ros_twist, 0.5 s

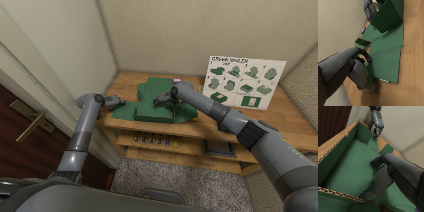R 612 51 17, 3 3 -100, 19 98 3, 96, tips 17 -11 121, 29 106 123, 6 106 125, -18 107 121. L 584 354 6, 32 9 -94, -67 72 -16, 28, tips 17 -16 108, 27 -77 109, 6 -44 74, -13 -40 66. Base. Head 8 50. Camera 122 11 616, 64 9 -77, 14 -99 0

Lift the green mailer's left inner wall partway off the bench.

right_twist: {linear: {x: 0.000, y: 0.000, z: 0.000}, angular: {x: 0.00, y: 0.00, z: 0.00}}
right_gripper: {position: 0.086}
right_thumb: {thumb_x: 0.000, thumb_y: 0.000, thumb_z: 0.000}
right_index: {index_x: 0.000, index_y: 0.000, index_z: 0.000}
right_middle: {middle_x: 0.000, middle_y: 0.003, middle_z: -0.002}
right_ring: {ring_x: 0.000, ring_y: 0.000, ring_z: 0.000}
left_twist: {linear: {x: 0.002, y: -0.010, z: 0.019}, angular: {x: 0.00, y: 0.00, z: 0.00}}
left_gripper: {position: 0.029}
left_thumb: {thumb_x: 0.000, thumb_y: 0.000, thumb_z: 0.000}
left_index: {index_x: 0.000, index_y: 0.000, index_z: 0.000}
left_middle: {middle_x: 0.000, middle_y: 0.000, middle_z: 0.000}
left_ring: {ring_x: 0.000, ring_y: 0.000, ring_z: 0.000}
cmd_vel: {linear: {x: 0.000, y: 0.000}, angular: {z: 0.000}}
head: {pan: 0.00, tilt: 0.00}
